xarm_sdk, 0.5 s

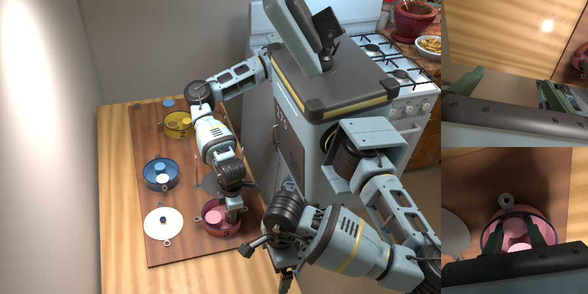R 294 92 46, -1 1 -100, -3 100 1, 41. L 277 420 265, -1 0 -100, 0 -100 0, 110. Base. Camera 514 839 1097, -17 -70 -69, -97 23 0
right.set_servo_cartesian([293.9, 92.4, 46.4, 179.6, -0.7, -178.3])
right.set_gripper_position(314)
left.set_servo_cartesian([277.2, 420.0, 264.8, -179.8, 0.6, -0.2])
left.set_gripper_position(850)
base.move(0.0, 0.0, 0.0)

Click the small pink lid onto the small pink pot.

right.set_servo_cartesian([293.7, 91.7, 57.7, 179.6, -0.7, -178.4])
right.set_gripper_position(238)
left.set_servo_cartesian([277.4, 420.4, 265.8, -179.8, 0.5, -0.2])
base.move(-0.2, 0.1, 0.0)
